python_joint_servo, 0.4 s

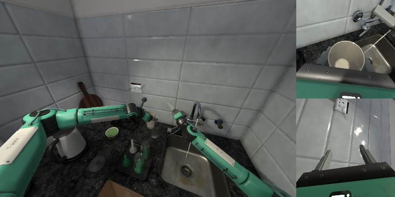R joints 42 31 -49 103 -38 -22 -40, 729 -74 330, 85 46 26, -45 37 81, 76. L joints 86 37 -95 98 62 -34 30, 715 45 241, 56 -56 -60, -71 -70 -1, 71. Torso joints 739. Base. Camera 147 11 698, 87 10 -47, 12 -99 0
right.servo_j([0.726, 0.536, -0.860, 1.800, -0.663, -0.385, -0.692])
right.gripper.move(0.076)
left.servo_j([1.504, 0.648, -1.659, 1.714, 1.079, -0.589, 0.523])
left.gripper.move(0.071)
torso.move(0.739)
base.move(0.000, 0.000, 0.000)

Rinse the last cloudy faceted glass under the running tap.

right.servo_j([0.727, 0.537, -0.861, 1.801, -0.661, -0.386, -0.693])
left.servo_j([1.368, 0.519, -1.597, 1.758, 0.707, -0.761, 0.875])
left.gripper.move(0.051)
